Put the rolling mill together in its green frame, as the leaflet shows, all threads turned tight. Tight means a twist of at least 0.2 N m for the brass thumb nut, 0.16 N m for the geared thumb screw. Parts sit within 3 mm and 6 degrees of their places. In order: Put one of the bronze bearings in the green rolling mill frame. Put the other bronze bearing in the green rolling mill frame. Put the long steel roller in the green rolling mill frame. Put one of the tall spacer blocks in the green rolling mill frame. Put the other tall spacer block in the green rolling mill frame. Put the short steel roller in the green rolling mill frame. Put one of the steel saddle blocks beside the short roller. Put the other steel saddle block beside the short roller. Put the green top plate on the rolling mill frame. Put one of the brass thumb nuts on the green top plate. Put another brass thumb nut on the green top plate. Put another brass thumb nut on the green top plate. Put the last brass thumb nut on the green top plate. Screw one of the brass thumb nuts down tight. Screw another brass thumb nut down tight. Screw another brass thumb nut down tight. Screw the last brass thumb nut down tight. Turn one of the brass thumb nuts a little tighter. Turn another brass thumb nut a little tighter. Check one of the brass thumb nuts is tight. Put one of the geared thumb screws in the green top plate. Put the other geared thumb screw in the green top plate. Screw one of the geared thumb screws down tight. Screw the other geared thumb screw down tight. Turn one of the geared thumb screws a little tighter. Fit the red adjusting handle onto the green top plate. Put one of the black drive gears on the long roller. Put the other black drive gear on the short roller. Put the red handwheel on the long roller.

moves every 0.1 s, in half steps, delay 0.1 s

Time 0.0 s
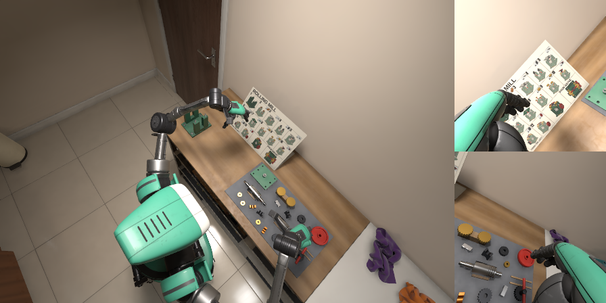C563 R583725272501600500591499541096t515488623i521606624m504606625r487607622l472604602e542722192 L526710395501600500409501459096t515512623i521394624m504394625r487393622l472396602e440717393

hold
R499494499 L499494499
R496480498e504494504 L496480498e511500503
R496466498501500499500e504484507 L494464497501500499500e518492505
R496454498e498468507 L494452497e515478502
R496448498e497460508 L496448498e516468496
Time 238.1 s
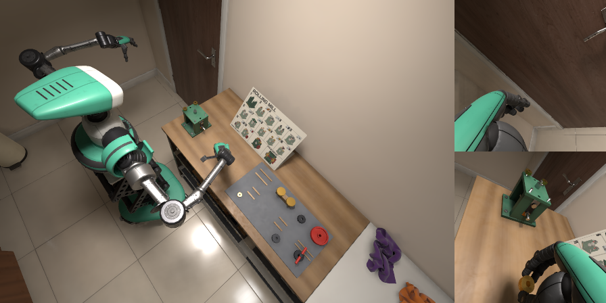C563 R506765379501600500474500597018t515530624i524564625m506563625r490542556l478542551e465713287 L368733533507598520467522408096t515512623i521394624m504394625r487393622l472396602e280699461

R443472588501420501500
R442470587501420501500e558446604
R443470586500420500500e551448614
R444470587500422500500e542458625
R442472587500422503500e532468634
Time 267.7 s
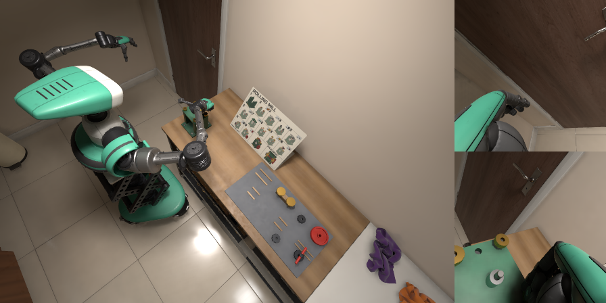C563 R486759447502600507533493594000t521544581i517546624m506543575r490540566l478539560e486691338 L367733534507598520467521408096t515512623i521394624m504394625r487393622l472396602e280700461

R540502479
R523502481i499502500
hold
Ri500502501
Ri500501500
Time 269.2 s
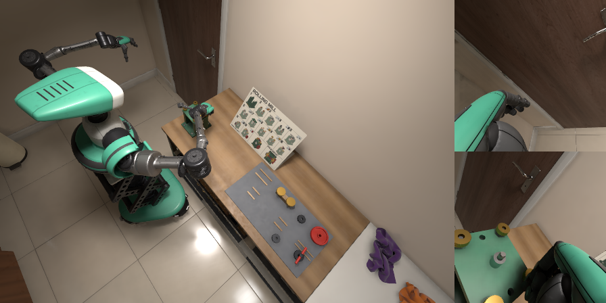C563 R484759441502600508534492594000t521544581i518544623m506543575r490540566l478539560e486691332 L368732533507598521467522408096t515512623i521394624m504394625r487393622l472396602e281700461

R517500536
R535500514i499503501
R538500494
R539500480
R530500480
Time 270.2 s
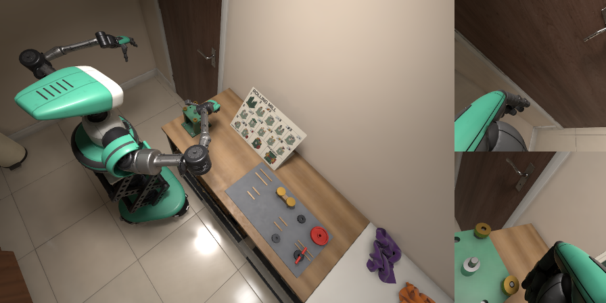C563 R494759444502600507534492594000t521544581i517547624m506543575r490540566l478539560e486693335 L368733533507598520467521408096t515512623i521394624m504394625r487393622l472396602e280700461

hold
R497468497e495482494
R489438491e491472484
R467426470
R447440451
R441492445
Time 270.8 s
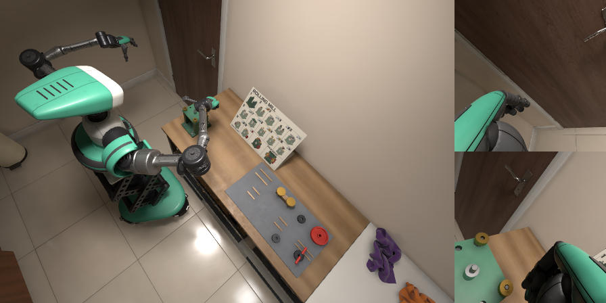C563 R491749442503600508534492594000t521544581i517547624m506543575r490540566l478539560e485688331 L368733534507598520467521408096t515512623i521394624m504394625r487393622l472396602e280699461

R448546453
R467568470e502520485
R483560488e504516499
R493536498e503506506
Re501502504
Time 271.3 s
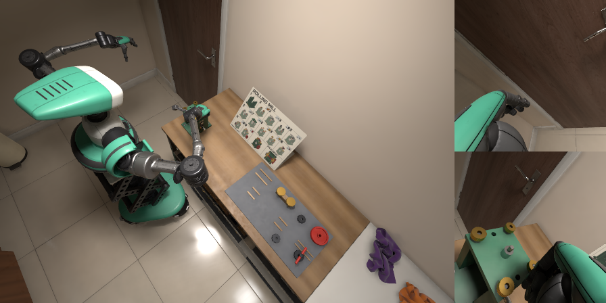C563 R480755432503600508534492594000t521544581i517547624m506543575r490540566l478539560e484692323 L368733533507598520467522408096t515512623i521394624m504394625r487393622l472396602e280699461

hold
hold
hold
hold
R486502483
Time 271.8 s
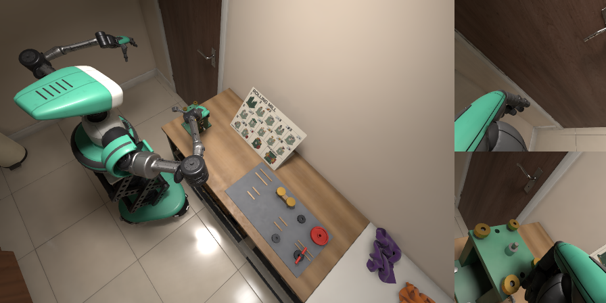C563 R480758432503600507534492594000t521544581i517547624m506543575r490540566l478539560e484692324 L368733533507598520467522408096t515512623i521394624m504394625r487393622l472396602e280699461

R473504468
R464502470
R461500487
R457500510
R458500528i500499500
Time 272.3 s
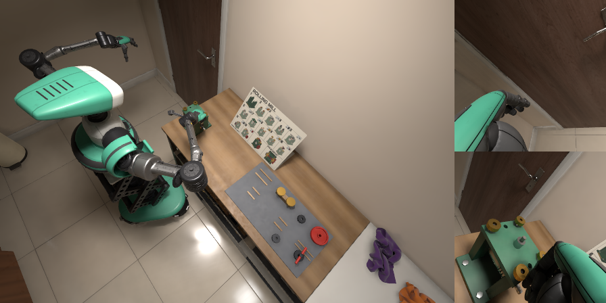C563 R475759426503600507534492594000t521544581i517547624m506543575r490540566l478539560e484694319 L368732533507598520467522408096t515512623i521394624m504394625r487393622l472396602e281699461

R481500542i499504501
R507500543i499505502e506484541
R529500525i499506502
R541500506i499506502
R544500489
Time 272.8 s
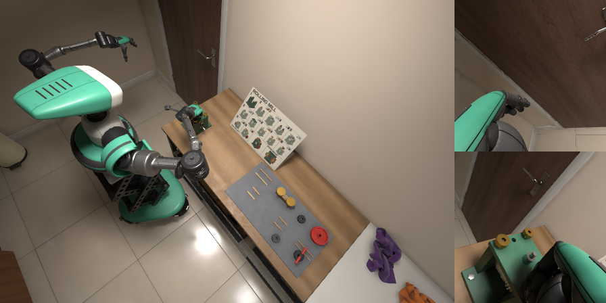C563 R470759435502600507533493594000t521544580i518545624m506543575r490540566l478539560e485691328 L367733534507598520467521408096t515512623i521394624m504394625r487393622l472396602e280700461

R538502476i500501500
R517500465
R491498461
R473498474
R462500492i499501500
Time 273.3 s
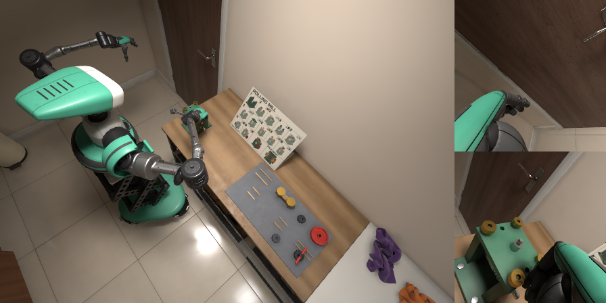C563 R477759428503600508534492594000t521544581i517548625m506543575r490540566l478539560e484694320 L368733533507598520467521408096t515512623i521394624m504394625r487393622l472396602e281700461

R459500511i499503501
R464500528i499504501e505480544
R487500539i499504501
R510500543
R529498528i498509503
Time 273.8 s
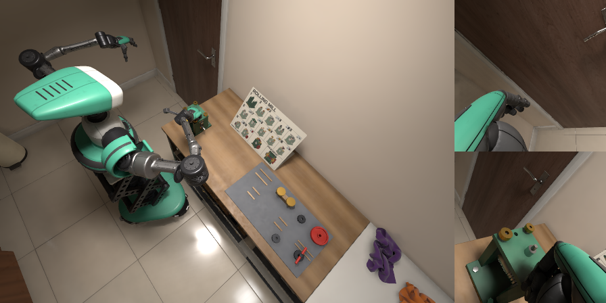C563 R469759431502600507533493594000t521543580i518543623m506543575r490540566l478539560e485691325 L367733533507598520467522408096t515512623i521394624m504394625r487393622l472396602e280700461

R539498507i498509503
R543500490i499506502
R536502477i500501500
R515500467i500501500
R491498464i500498499
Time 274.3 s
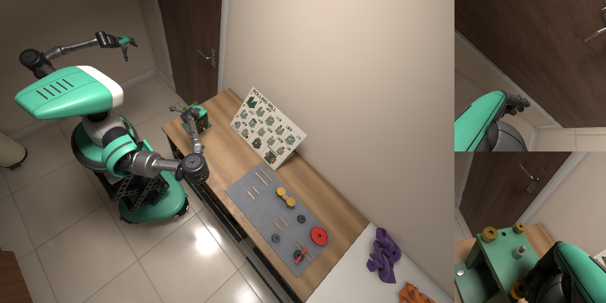C563 R477759432502600507533492594000t521544581i517551626m506543575r490540566l478539560e485692325 L368733533507598520467521408096t515512623i521394624m504394625r487393622l472396602e280700461

R474498475
R464500490i500499500
R459500511
R462500527i500502501e505480544
R483500540i499504501e507480548
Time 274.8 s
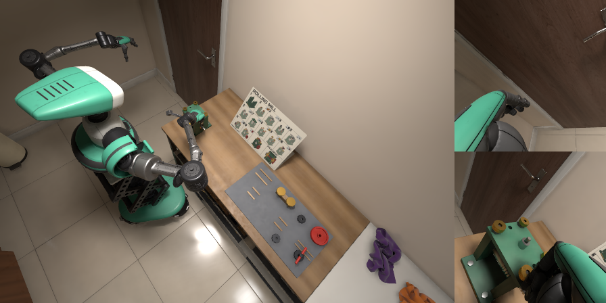C563 R472759427502600507534492594000t521544580i518544623m506543575r490540566l478539560e484694320 L368732533507598521467522408096t515512623i521394624m504394625r487393622l472396602e281700461

R505500544i499505502
R527500529i498509503
R541500509i498510504
R544500489
R535502476i499505501
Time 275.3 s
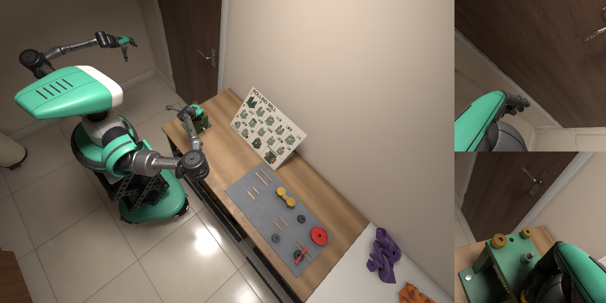C563 R473759435503600507533493594000t521544581i517551625m506543575r490540566l478539560e485691328 L367733534507598520467521408096t515512623i521394624m504394625r487393622l472396602e280700461

R514500468i500502501
R491498464i500497499
R474498475i501493498
R465500492i501495499
R459502511i501495499e503482524
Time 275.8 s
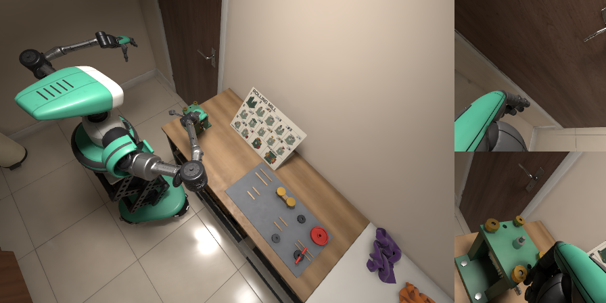C563 R476759427503600508534492594000t521544581i516554626m506543575r490540566l478539560e484694319 L368733533507598520467522408096t515512623i521394624m504394625r487393622l472396602e281700461

R455500528499498501500i501496499e507478546
R477498543
R503500547
R527500529
R539500507i499505502
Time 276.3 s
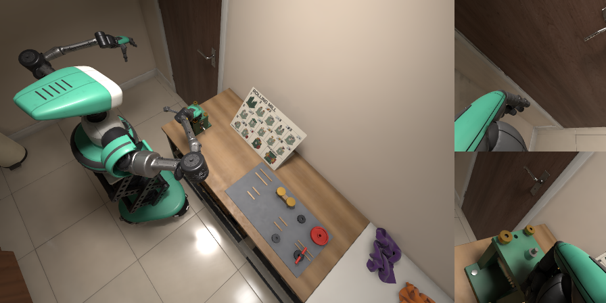C563 R469759433503600506534493594000t521544580i518542623m506543575r490540566l478539560e485691328 L367733533507598520467522408096t515512623i521394624m504394625r487393622l472396602e280700461

R544500489i499505502
R540502479i499502500
R523500484
Ri500499500
R499500501
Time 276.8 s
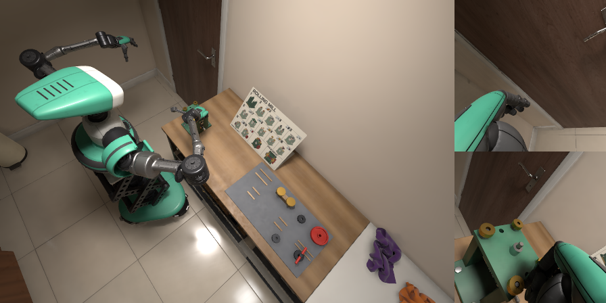C563 R478760432502600507534493594000t521544581i517548624m506543575r490540566l478539560e485693324 L368733533507598520467522408096t515512623i521394624m504394625r487393622l472396602e280700461

Ri500501500
R499500499
R494500481i500498500
R486500467
R473500474i501496499
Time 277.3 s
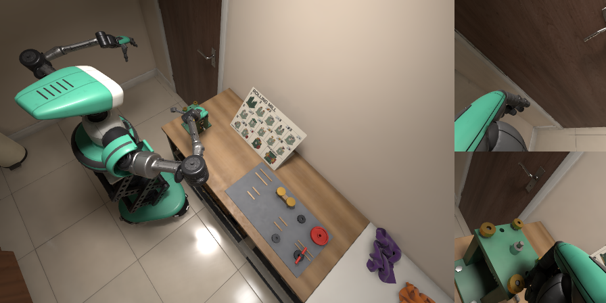C563 R477760431503600507534493594000t521544581i517550625m506543575r490540566l478539560e484693323 L368733534507598520467521408096t515512623i521394624m504394625r487393622l472396602e280700461

R462500489i501496499e499494499
R457500510e503488521
R461498528e507486537
R483498540e507486546
R507500543
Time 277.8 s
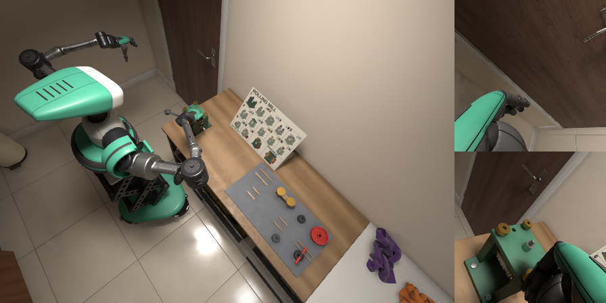C563 R470760429503600507534493594000t521544580i518543623m506543575r490540566l478539560e484692324 L368733533507598520467522408096t515512623i521394624m504394625r487393622l472396602e280700461

R527500526i499505502
R538500506
R541500489i498506502
R539502480
R530498486
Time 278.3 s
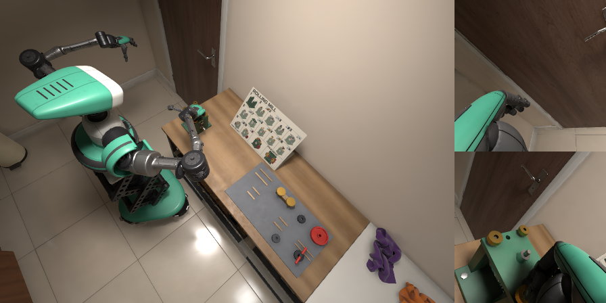C563 R475760434503600507534493594000t521544581i517552626m506543575r490540566l478539560e485692327 L367733534507598520467521408096t515512623i521394624m504394625r487393622l472396602e280700461

R520494495i500498499
R510494502i500497499
hold
Ri500499500
hold
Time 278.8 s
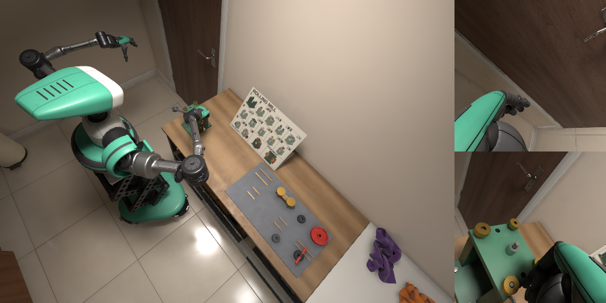C563 R479759432503600507534493594000t521544581i517549625m506543575r490540566l478539560e485692324 L368733533507598520467521408096t515512623i521394624m504394625r487393622l472396602e280700461

R501496499
R499474501
R494448505e493476498
R478432523e494464520
R462434544e496458545
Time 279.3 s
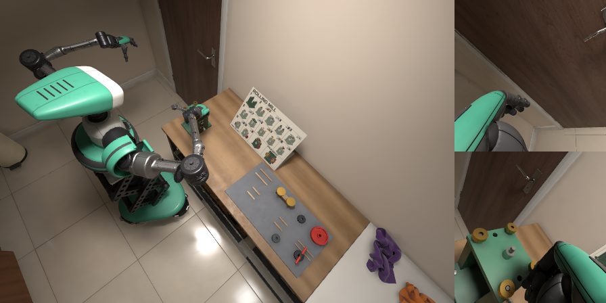C563 R479753433503600507534493594000t521544581i517548625m506543575r490540566l478539560e484690324 L368733533507598520467521408096t515512623i521394624m504394625r487393622l472396602e280700461

R447464563e499462572
R439498573e498470589
R448534565
R462556547
R478560523503500500500
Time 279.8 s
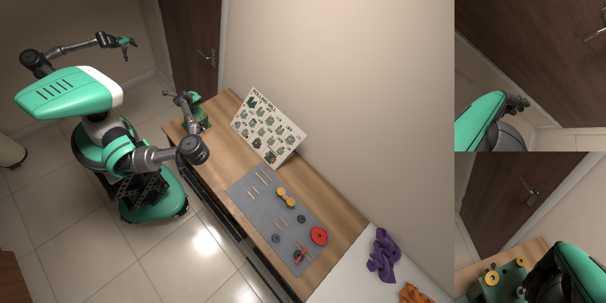C563 R466748448503600506534493594000t521544581i517548625m506543575r490540566l478539560e483682343 L368733533507598520467521408096t515512623i521394624m504394625r487393622l472396602e280700461

R491548508
R497528500
hold
hold
hold
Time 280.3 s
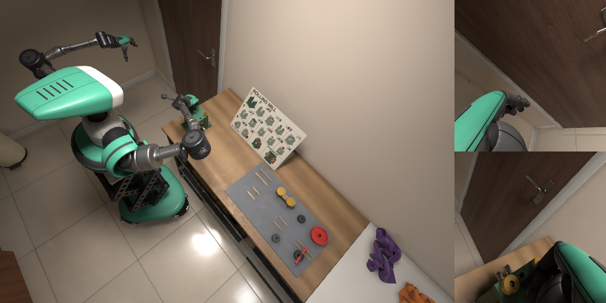C563 R463758451503600507534492594000t521544581i517548625m506543575r490540566l478539560e484686349 L368733533507598520467522408096t515512623i521394624m504394625r487393622l472396602e280700461

R486502483
R472504466e501494480
R463502472
R459500489
R457500510i500497499
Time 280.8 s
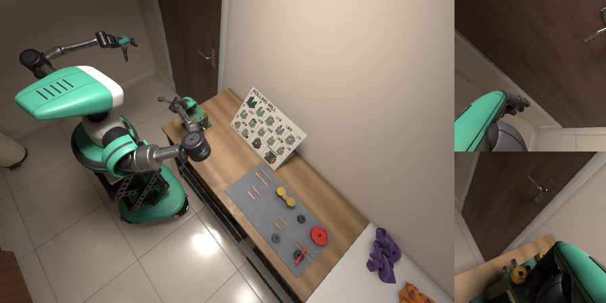C563 R460759447503600507534492594000t521544581i517550625m506543575r490540566l478539560e484686347 L368733533507598520467521408096t515512623i521394624m504394625r487393622l472396602e280700461

R456500530
R480498543i499503501
R504500543
R529500525i499505502
R539500504i499504501e500498492
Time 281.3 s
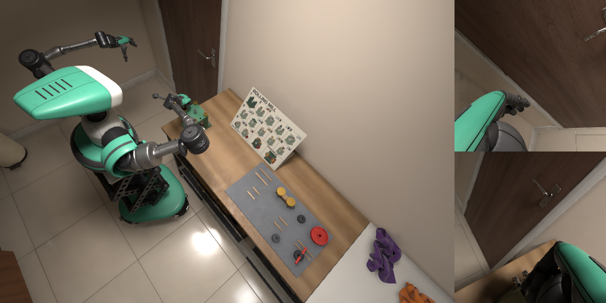C563 R453759453503600507534492594000t521544580i518545624m506543575r490540566l478539560e483686355 L367733534507598520467521408096t515512623i521394624m504394625r487393622l472396602e280700461

R540500487i499504501
R532500476
R514500465i500501500
R493500460
R474500472i500499500
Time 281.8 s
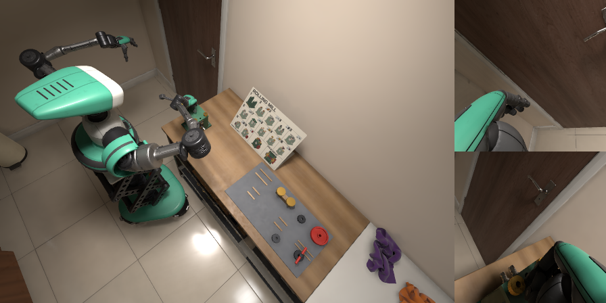C563 R461759450503600507534492594000t521544581i517550625m506543575r490540566l478539560e484686349 L368733533507598520467521408096t515512623i521394624m504394625r487393622l472396602e280700461

R462500489
R457500510
R455500528e491490544
R479498542
R505498544i499506502
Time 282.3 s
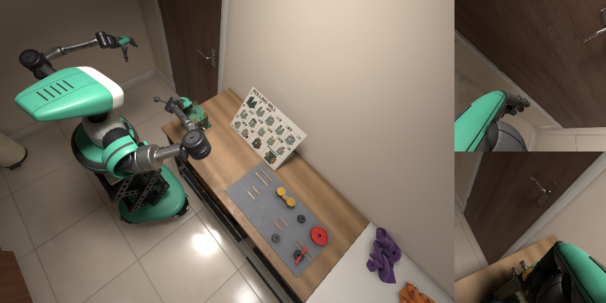C563 R453759448503600507534492594000t521544580i518544623m506543575r490540566l478539560e484686351 L368732533507598521467522408096t515512623i521394624m504394625r487393622l472396602e280700461

R527500526i499507502
R541500506
R540500487i500502501
R533500477i500499500
R511500468i500499500
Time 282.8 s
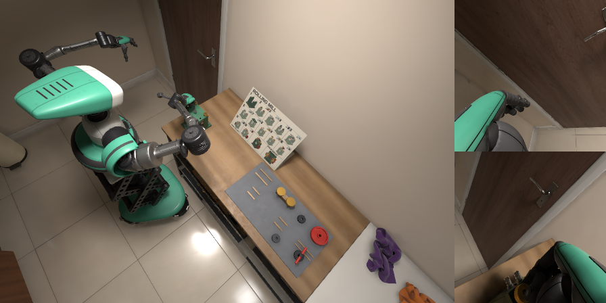C563 R459759453503600507534493594000t521544581i517552626m506543575r490540566l478539560e484686353 L368733533507598520467521408096t515512623i521394624m504394625r487393622l472396602e280699461

R491500464i500498499
R474500475i500497499e498492489
R464500490i501495498
R456500508i501491497
R451500527i502491497
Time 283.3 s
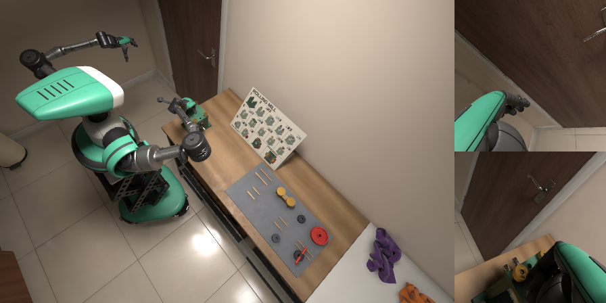C563 R459759446503600507535492593000t521544581i516553626m506543575r490540566l478539560e484686347 L369733533507598520467521408096t515512623i521394624m504394625r487393622l472396602e281700461

R464498544i499502501
R498500545i499505503
R526500528i499506503
R539502504
R540500487e504498477
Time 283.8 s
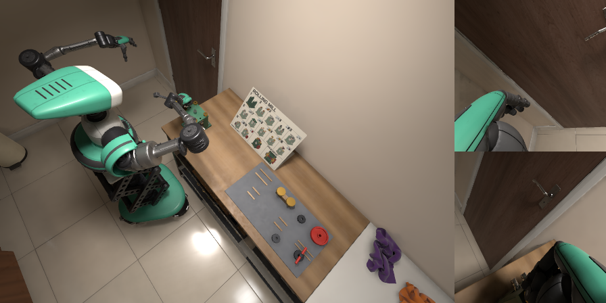C563 R454759454503600507534493594000t521544581i517547624m506543575r490540566l478539560e483686355 L367733534507598520467521408096t515512623i521394624m504394625r487393622l472396602e280700461

R533500474i500499500
R510500466
R490500463i500497499
R474500475
R461500490
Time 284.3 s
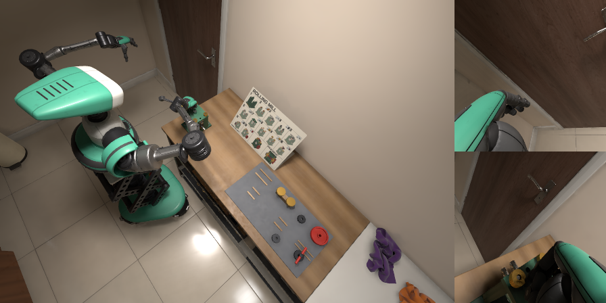C563 R460759448503600507534492594000t521544581i517550625m506543575r490540566l478539560e485687347 L368733533507598520467521408096t515512623i521394624m504394625r487393622l472396602e280700461

R456500508i500497499
R458498528
R481498542e491492541
R505500544
R527500526i499504501
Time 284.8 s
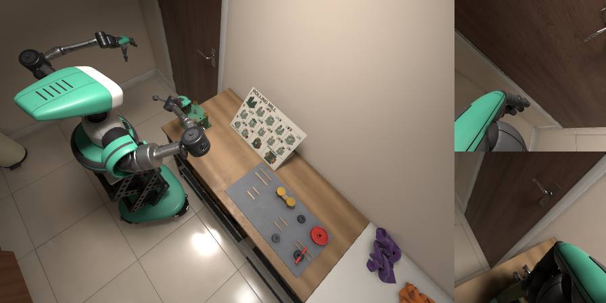C563 R452759451503600507534492594000t521544580i518543623m506543575r490540566l478539560e483686354 L367733533507598520467522408096t515512623i521394624m504394625r487393622l472396602e280700461

R539500504i499504502
R543500487
R538500479i500502500
R520498484
R506498492i499503501
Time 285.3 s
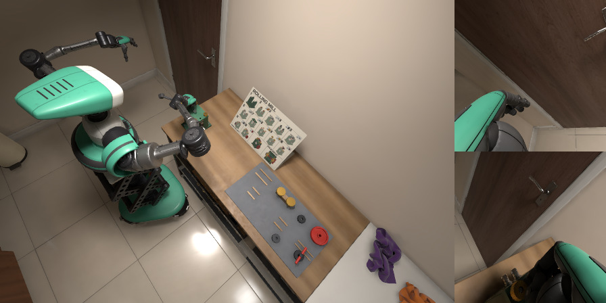C563 R460759452503600507534492594000t521544581i517550625m506543575r490540566l478539560e484687351 L368733534507598520467521408096t515512623i521394624m504394625r487393622l472396602e280700461

Ri500500501
Ri500498500
Ri501496499
hold
R498500489
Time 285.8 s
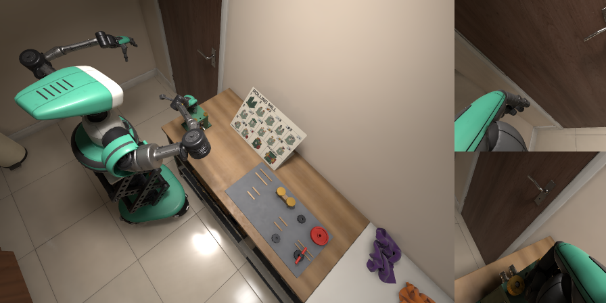C563 R461759452503600507534492594000t521544581i517549625m506543575r490540566l478539560e484687350 L368733533507598520467521408096t515512623i521394624m504394625r487393622l472396602e280700461

R490500474
R480500470e499496484
R465500480i500496499e497492500
R456500497e495492518
R453500517i501496499
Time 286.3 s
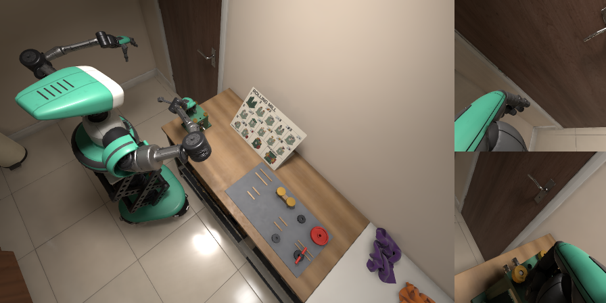C563 R459759446503600507535492593000t521544581i517550625m506543575r490540566l478539560e485686347 L368733533507598520467521408096t515512623i521394624m504394625r487393622l472396602e281700461

R466500537
R494500546
R519500535
R534500513i499502501
R538500494
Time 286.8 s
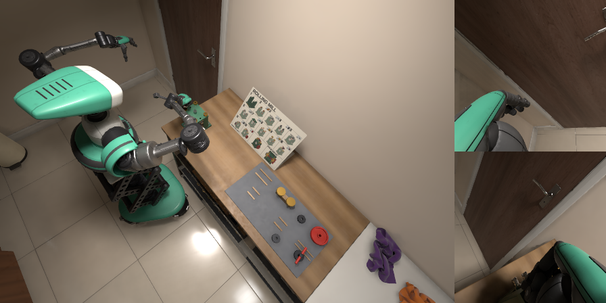C563 R454760454503600507534493594000t521544580i518545624m506543575r490540566l478539560e483686356 L367733534507598520467521408096t515512623i521394624m504394625r487393622l472396602e280700461

R539500480i499502501
R524500470e506500465
R503498462i500497499e503494465
R483500467i500497499
R467500479
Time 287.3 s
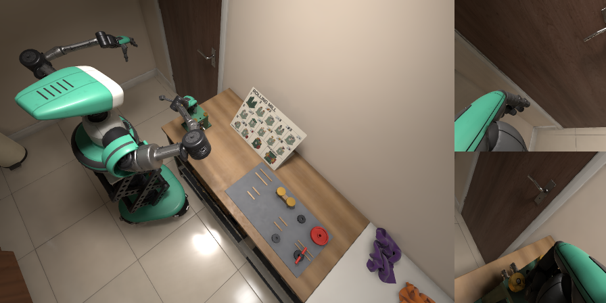C563 R461760450503600507534492594000t521544581i517551625m506543575r490540566l478539560e485687348 L368733533507598520467521408096t515512623i521394624m504394625r487393622l472396602e280700461

R462498489i500496499
R468494492i500498499
R483494494
Ri500502501
Ri500501501
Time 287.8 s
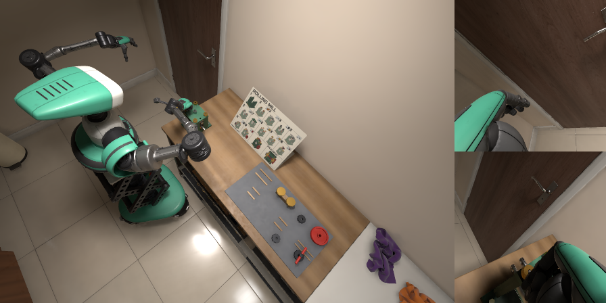C563 R454759445503600507534492594000t521544581i518546624m506543575r490540566l478539560e485686347 L367733533507598520467521408096t515512623i521394624m504394625r487393622l472396602e280700461

Ri500501501
hold
hold
R500470503
R508442509
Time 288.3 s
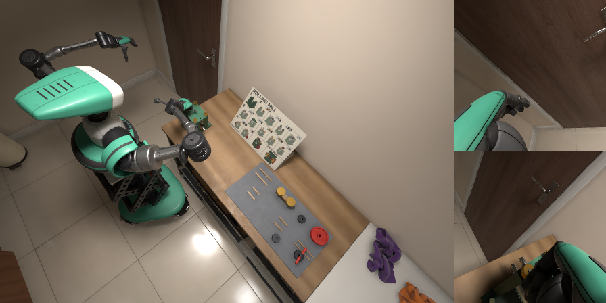C563 R455759445503600507534492594000t521544581i518547624m506543575r490540566l478539560e485686347 L368733533507598520467522408096t515512623i521394624m504394625r487393622l472396602e280700461

R532428525e488468492
R555434542e488474505
R573462558e496496523
R581496567e501512537
R573534561e505528544
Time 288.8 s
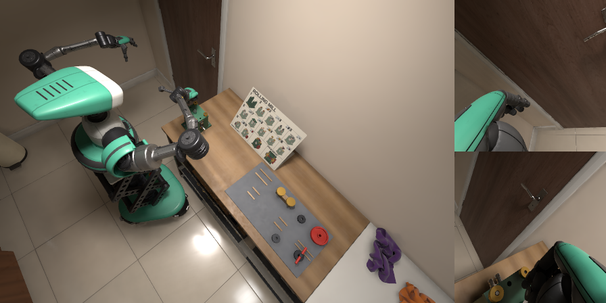C563 R465744453503600507534492594000t521544581i517548624m506543575r490540566l478539560e482681347 L368733533507598520467522408096t515512623i521394624m504394625r487393622l472396602e280700461

R556558546e506532541
R533564527
R514552512
R501532501
hold
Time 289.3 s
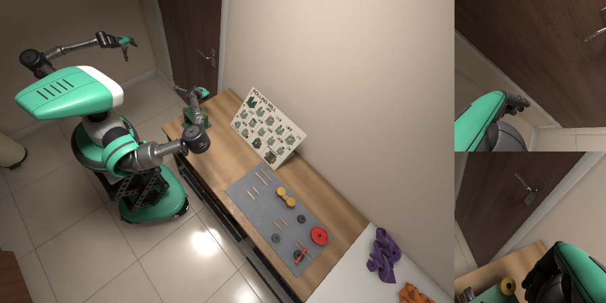C563 R478756464502600507534493594000t521544581i517548624m506543575r490540566l478539560e484688357 L368733533507598520467521408096t515512623i521394624m504394625r487393622l472396602e280700461

hold
R500500500
R497500497
R486502483
R474504467
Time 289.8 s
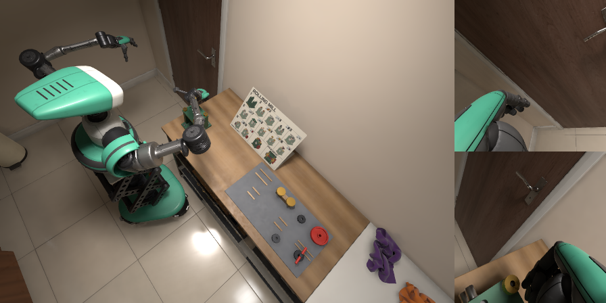C563 R478758464503600507534492594000t521544581i517548624m506543575r490540566l478539560e484689357 L368733533507598520467521408096t515512623i521394624m504394625r487393622l472396602e280700461

R466504472
R461502490499500501500i499500500e496488504
R459500511
R458500528i500501500
R480500540i499504501
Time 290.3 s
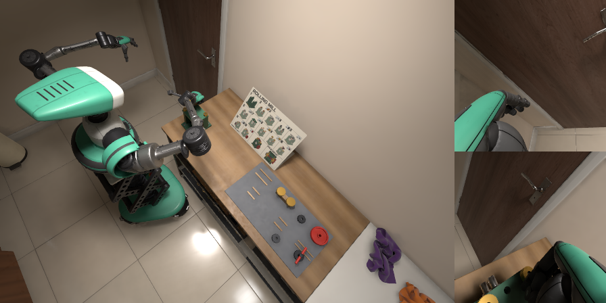C563 R469759459502600507534493594000t521544580i518543623m506543575r490540566l478539560e484687355 L368732533507598521467522408096t515512623i521394624m504394625r487393622l472396602e281700461

R505500544i499504502
R527500526
R538502503i500502501
R542502486
R535502476i500501500
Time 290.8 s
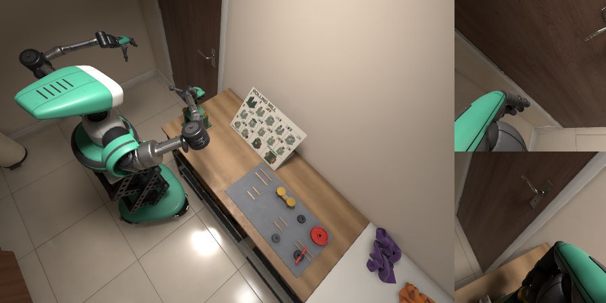C563 R472759466502600507534493594000t521544581i517550625m506543575r490540566l478539560e483689361 L368733534507598520467521408096t515512623i521394624m504394625r487393622l472396602e280700461

R514500465i499500500
R491498461i499501500e504492469
R474500472i499501500e499486482
R464500490i500496499e497494503
R457500510i500497499e495498521
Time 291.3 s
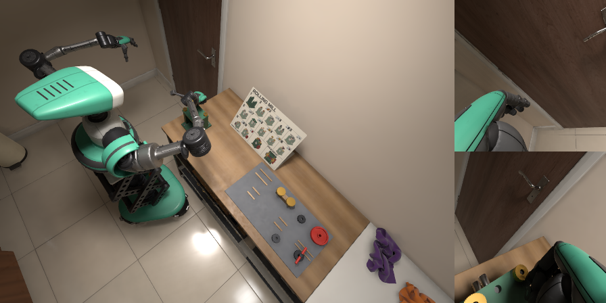C563 R474759458503600507535493593000t521544581i517550625m506543575r490540566l478539560e484688353 L368733533507598520467521408096t515512623i521394624m504394625r487393622l472396602e281700461

R456500530i500499500e492496535
R479500542e492500538
R503500544i499506502e493506534
R527500529i499505502e497504517
R542500507i499504501
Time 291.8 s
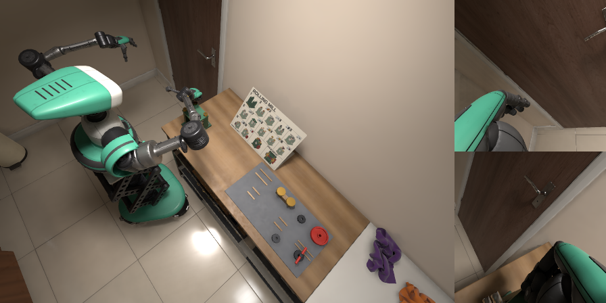C563 R468759466502600506534493594000t521544580i518545624m506543575r490540566l478539560e483688361 L367733533507598520467521408096t515512623i521394624m504394625r487393622l472396602e280700461

R543500487i499504501
R538502476i499503501
R514502465i499503501
R493500460i500501500
R474498472i500498499
